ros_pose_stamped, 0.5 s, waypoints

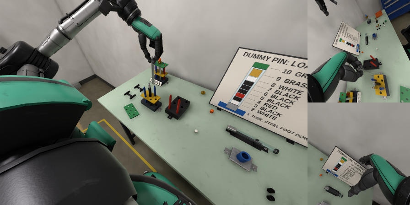R 564 -88 1314, 0 0 -100, 100 0 0, 96, tips 15 -12 123, 21 106 124, 4 106 125, -13 107 122, -28 104 102. L 413 323 1151, 1 -1 -100, -38 92 -1, 1, tips 16 -40 124, 24 -57 125, 7 -54 125, -11 -43 56, -22 -42 51. Base. Head 39 43. Camera 101 52 1337, 51 45 -73, 62 -78 -5
right_pose: {position: {x: 0.5637, y: -0.0880, z: 1.3140}, orientation: {x: -0.707, y: -0.707, z: 0.001, w: 0.001}}
right_gripper: {position: 0.0960}
right_thumb: {thumb_x: 0.0149, thumb_y: -0.0120, thumb_z: 0.1231}
right_index: {index_x: 0.0211, index_y: 0.1056, index_z: 0.1242}
right_middle: {middle_x: 0.0039, middle_y: 0.1063, middle_z: 0.1253}
right_ring: {ring_x: -0.0125, ring_y: 0.1067, ring_z: 0.1216}
right_little: {little_x: -0.0282, little_y: 0.1044, little_z: 0.1022}
left_pose: {position: {x: 0.4132, y: 0.3229, z: 1.1514}, orientation: {x: -0.194, y: 0.981, z: -0.005, w: 0.007}}
left_gripper: {position: 0.0009}
left_thumb: {thumb_x: 0.0159, thumb_y: -0.0396, thumb_z: 0.1241}
left_index: {index_x: 0.0243, index_y: -0.0573, index_z: 0.1253}
left_middle: {middle_x: 0.0068, middle_y: -0.0538, middle_z: 0.1248}
left_ring: {ring_x: -0.0106, ring_y: -0.0430, ring_z: 0.0559}
left_little: {little_x: -0.0222, little_y: -0.0420, little_z: 0.0508}
base: {forward: 0.0000, left: 0.0000, turn_left: 0.000}
head: {pan: 0.675, tilt: 0.755}

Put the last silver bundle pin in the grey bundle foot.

right_pose: {position: {x: 0.5642, y: -0.0879, z: 1.3132}, orientation: {x: -0.707, y: -0.707, z: 0.000, w: 0.000}}
left_pose: {position: {x: 0.3963, y: 0.3376, z: 1.0614}, orientation: {x: -0.157, y: 0.988, z: -0.002, w: 0.002}}
left_gripper: {position: 0.0000}
left_thumb: {thumb_x: 0.0154, thumb_y: -0.0531, thumb_z: 0.1191}
left_index: {index_x: 0.0216, index_y: -0.0485, index_z: 0.1216}
left_middle: {middle_x: 0.0058, middle_y: -0.0473, middle_z: 0.1213}
left_ring: {ring_x: -0.0107, ring_y: -0.0432, ring_z: 0.0555}
left_little: {little_x: -0.0212, little_y: -0.0405, little_z: 0.0516}
base: {forward: 0.0002, left: 0.0000, turn_left: 0.000}
head: {pan: 0.663, tilt: 0.745}
